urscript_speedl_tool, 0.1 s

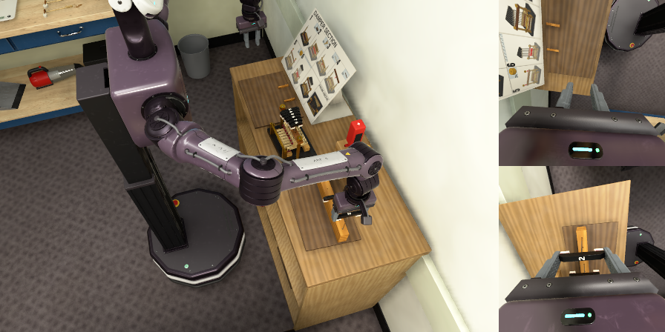R 264 1052 504, 0 100 1, -98 0 -20, 81. L -30 968 1238, 0 100 0, -95 0 -32, 33. Base. Camera 1229, -4 83 55, 100 4 0

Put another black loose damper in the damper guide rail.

speedl(in_tool([-0.039, 0.002, -0.229, 0.00, 0.04, 0.00]), a=5) # right
rq_move(89) # right
speedl(in_tool([0.000, 0.000, 0.000, 0.00, 0.00, 0.00]), a=5) # left
rq_move(178) # left
set_base([0.000, 0.000, 0.00])
